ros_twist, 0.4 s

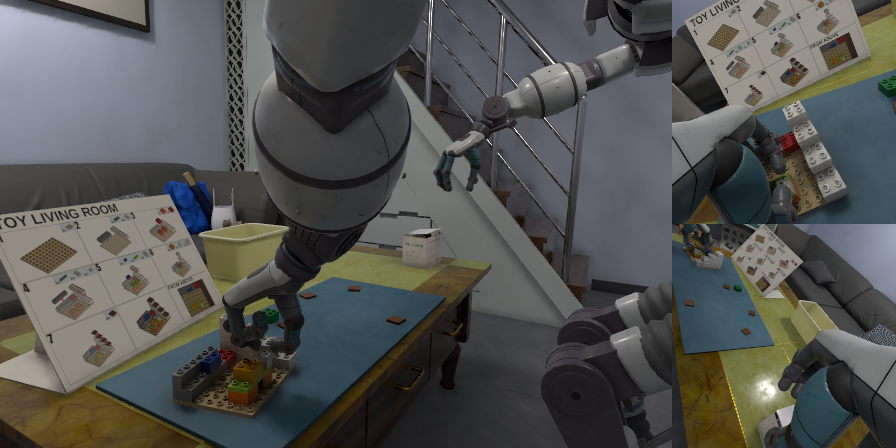R 543 -458 276, 0 0 -100, 70 71 0, 50, tips 22 23 153, 30 93 155, 6 93 154. L 552 396 62, 3 -11 -99, -94 -34 1, 7, tips 23 -37 132, 28 -75 136, 9 -56 79. Camera 105 865 369, 55 -82 -16, -83 -56 1

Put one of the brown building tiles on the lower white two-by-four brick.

right_twist: {linear: {x: 0.000, y: 0.000, z: 0.000}, angular: {x: 0.00, y: 0.00, z: 0.00}}
right_gripper: {position: 0.050}
right_thumb: {thumb_x: 0.000, thumb_y: 0.000, thumb_z: 0.000}
right_index: {index_x: 0.000, index_y: 0.000, index_z: 0.000}
right_middle: {middle_x: 0.000, middle_y: 0.000, middle_z: 0.000}
left_twist: {linear: {x: -0.018, y: -0.115, z: 0.058}, angular: {x: 0.05, y: -0.14, z: -0.65}}
left_gripper: {position: 0.014}
left_thumb: {thumb_x: 0.002, thumb_y: 0.012, thumb_z: 0.002}
left_index: {index_x: -0.003, index_y: -0.018, index_z: -0.002}
left_middle: {middle_x: 0.000, middle_y: 0.004, middle_z: 0.028}
